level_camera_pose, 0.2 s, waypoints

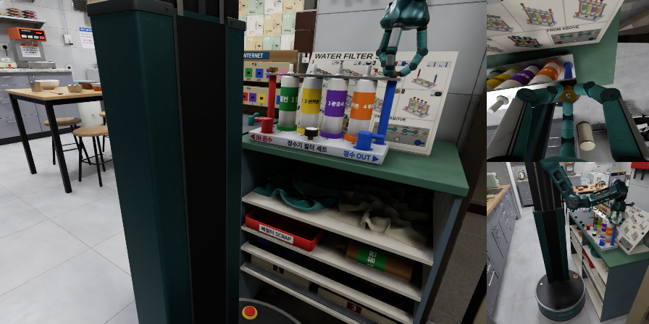R 365 10 682, 0 100 0, 30 0 -95, 20, tips 0 -17 152, 17 10 151, -17 10 151. Base. Camera 983, 1 35 94, 100 -2 0
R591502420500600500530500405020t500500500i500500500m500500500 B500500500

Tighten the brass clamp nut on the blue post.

R591502420500600500506500400005t500527484i469482477m531482477
